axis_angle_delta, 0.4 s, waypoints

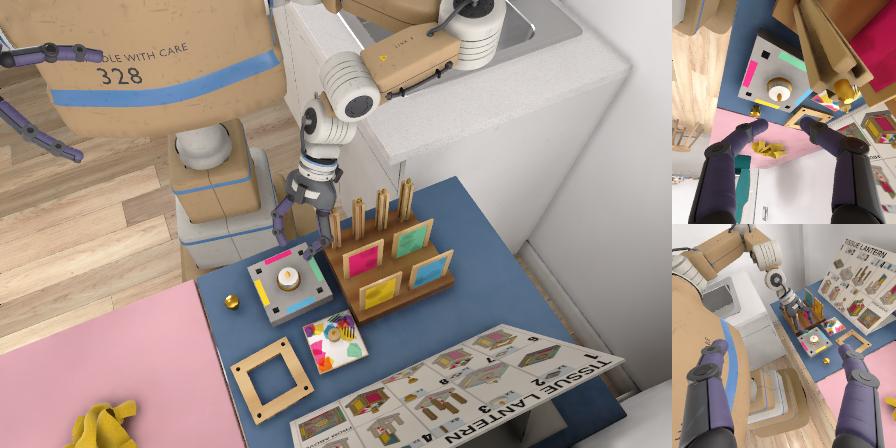R 273 -69 428, 8 82 -56, 94 -25 -24, 126, tips 0 -74 146, 0 74 147. L 380 163 127, 37 -38 -85, 71 70 0, 36, tips 0 27 146, 0 -26 146. Base. Camera 800 174 872, -51 8 -85, 22 98 -4

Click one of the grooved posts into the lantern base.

right position: 0.0 0.1 0.0; rotation: -0.89 -0.41 -0.21 0.1
left position: -3.5 6.5 5.8; rotation: -0.01 -0.01 -1.00 28.2; gripper: 3.6; thumb: 0.0 -0.1 0.0; index: 0.0 0.0 0.0
base: 0.0 0.0 0.0
